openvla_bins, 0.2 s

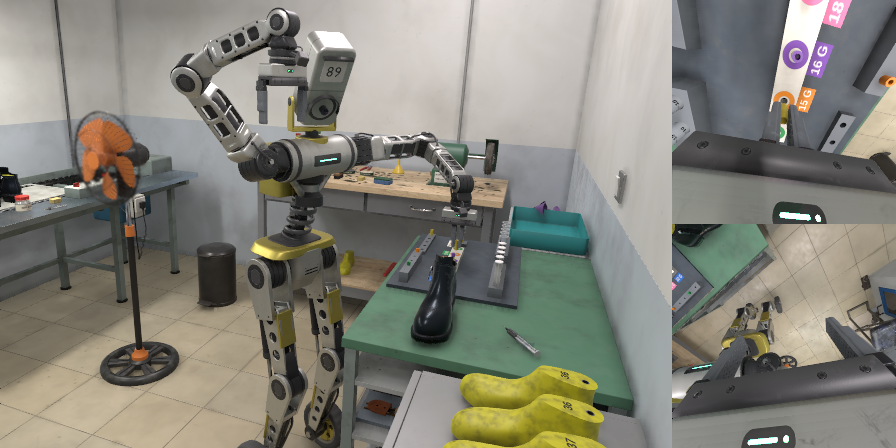R -125 -251 1216, -3 96 28, -67 19 -72, 110. L 413 67 1765, -3 96 28, -94 -13 33, 10. Base. Camera 624, 4 -96 -28

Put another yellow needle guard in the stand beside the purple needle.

128 128 128 128 128 128 255 128 137 131 128 128 128 19 128 128 128
